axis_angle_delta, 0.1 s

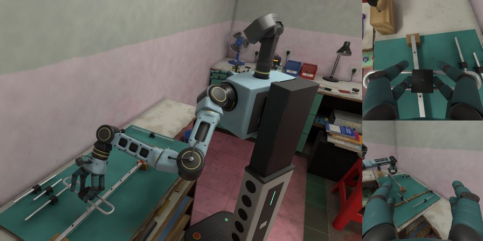R 385 -79 368, 19 98 -7, 98 -18 12, 112, tips 19 -66 131, 19 66 131, -19 66 131, -19 -66 131. L 120 729 139, -20 52 -83, 93 37 1, 53, tips 19 35 131, 19 -35 131, -19 -28 131, -19 27 132. Base. Camera -584 862 804, 71 -53 -47, -56 -83 9

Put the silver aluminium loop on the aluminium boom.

right position: 0.0 0.0 0.0
left position: -2.0 0.7 -0.3; rotation: 0.00 0.07 1.00 8.1; gripper: 5.3; thumb: 0.0 0.0 0.0; index: 0.0 0.0 0.0; middle: 0.0 1.7 -0.4; ring: 0.0 -1.6 -0.4
base: 0.0 0.0 0.0
